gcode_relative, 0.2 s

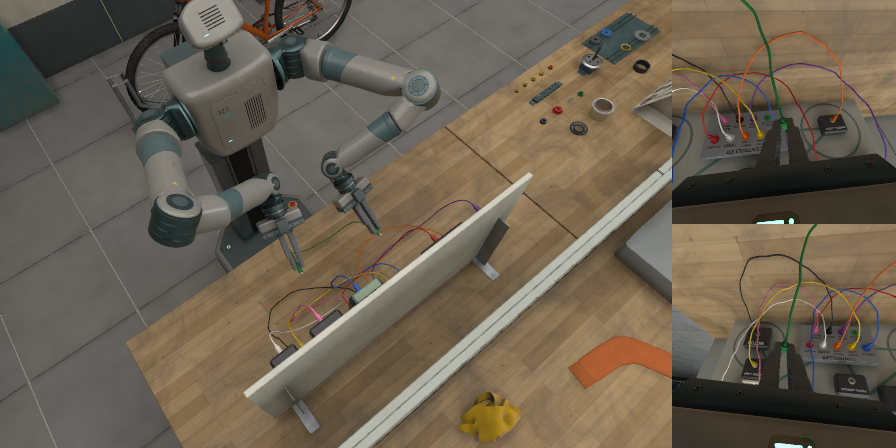R 563 -127 1083, 69 -14 -71, 20 98 0, 12. L 589 159 1019, 70 10 -71, -14 99 1, 12. Base. Camera 1092 -351 2341, -39 28 -88, 61 79 -3

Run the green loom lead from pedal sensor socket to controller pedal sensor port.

T1 G91 G1 X16.9 Y6.3 Z10.1 A-0.2 B0.4 C5.9 S0.0
T2 G91 G1 X20.1 Y-19.9 Z-13.9 A-0.3 B0.1 C-3.3 S0.0
